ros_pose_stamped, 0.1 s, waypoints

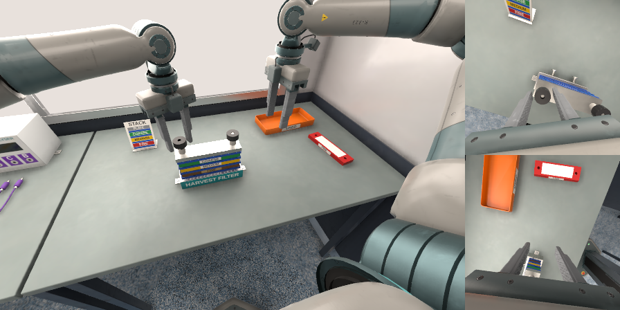R 516 -385 210, 0 0 -100, -100 6 0, 66. L 577 -82 174, 0 0 -100, 27 -96 0, 53. Base. Head -26 43. Camera 130 -39 519, 65 -32 -69, -44 -90 0
right_pose: {position: {x: 0.5161, y: -0.3845, z: 0.2099}, orientation: {x: 0.686, y: -0.728, z: 0.000, w: 0.001}}
right_gripper: {position: 0.0660}
left_pose: {position: {x: 0.5773, y: -0.0823, z: 0.1744}, orientation: {x: 0.990, y: 0.139, z: 0.000, w: 0.001}}
left_gripper: {position: 0.0531}
base: {forward: 0.0000, left: 0.0000, turn_left: 0.000}
head: {pan: -0.457, tilt: 0.752}

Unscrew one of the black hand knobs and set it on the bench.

right_pose: {position: {x: 0.5161, y: -0.3846, z: 0.2097}, orientation: {x: 0.690, y: -0.724, z: 0.001, w: 0.002}}
left_pose: {position: {x: 0.5765, y: -0.0830, z: 0.1742}, orientation: {x: 0.982, y: -0.187, z: -0.001, w: 0.001}}
base: {forward: -0.0001, left: -0.0006, turn_left: 0.000}
